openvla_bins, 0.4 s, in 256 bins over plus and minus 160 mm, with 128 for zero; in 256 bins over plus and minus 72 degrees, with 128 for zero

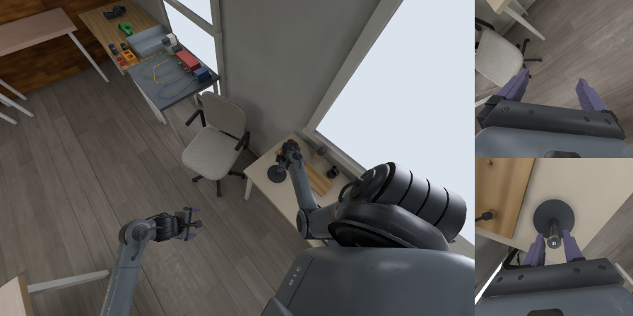R 255 52 1012, 0 45 89, -21 87 -44, 37. L -189 280 752, 25 26 93, -10 97 -24, 94. Base. Camera 1045, 0 -45 -89

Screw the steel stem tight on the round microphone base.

128 128 128 128 91 54 99 128 128 128 128 128 128 255 128 128 128
